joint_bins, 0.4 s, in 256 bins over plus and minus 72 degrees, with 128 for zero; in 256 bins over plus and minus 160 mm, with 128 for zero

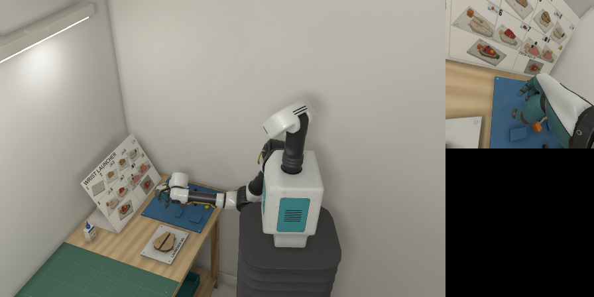R joints 12 13 84 -12 -68 51, 504 -389 72, 7 5 -100, 68 -73 1, 18, tips 15 23 125, 15 70 126, 7 44 74, -10 40 66, -21 39 60. Torso joints 453. Base. Camera 194 1027 1450, 1 -80 -59, -100 -2 1

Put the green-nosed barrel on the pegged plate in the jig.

133 140 112 124 121 176 48 128 128 128 128 128 128 128 128 128 128 128 128 128 128 128 128 128 128 128
